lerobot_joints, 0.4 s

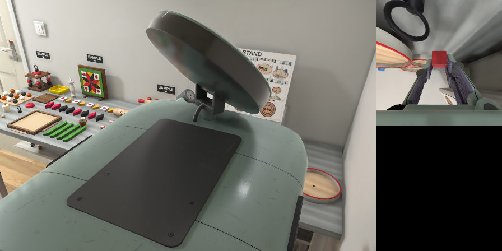R joints -63 82 72 65 61 86 -110, 826 167 94, 21 -70 -68, 96 29 1, 29. Torso joints 619. Base. Camera -343 -182 816, 79 36 -49, 42 -91 1
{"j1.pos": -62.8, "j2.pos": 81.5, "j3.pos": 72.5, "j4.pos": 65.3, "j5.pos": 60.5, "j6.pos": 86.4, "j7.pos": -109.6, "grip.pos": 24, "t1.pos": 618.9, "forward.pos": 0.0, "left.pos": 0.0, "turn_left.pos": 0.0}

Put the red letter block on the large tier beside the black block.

{"j1.pos": -74.1, "j2.pos": 80.2, "j3.pos": 69.7, "j4.pos": 83.8, "j5.pos": 57.6, "j6.pos": 91.5, "j7.pos": -114.0, "grip.pos": 21, "t1.pos": 618.4, "forward.pos": -0.1, "left.pos": 0.2, "turn_left.pos": 0.0}
